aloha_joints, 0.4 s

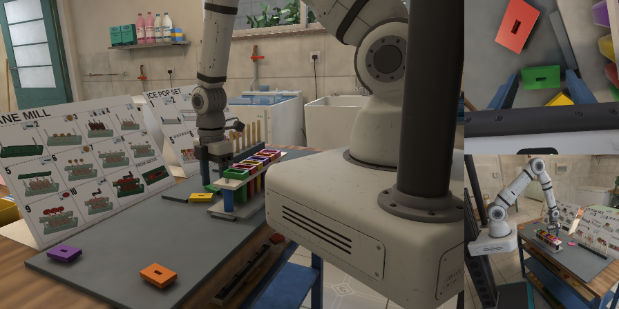R joints -16 44 120 0 16 98, 488 122 854, 0 0 -100, -99 -15 0, 69. Torso joints 589. Base. Camera -287 516 1171, 83 -49 -26, -52 -86 -5
[-0.278, 0.763, 2.091, -0.004, 0.288, 1.704, 0.63, 0.589, 0.000, 0.000, 0.000]

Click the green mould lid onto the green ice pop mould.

[-0.278, 0.764, 2.090, -0.004, 0.289, 1.704, 0.40, 0.589, 0.000, 0.000, 0.000]
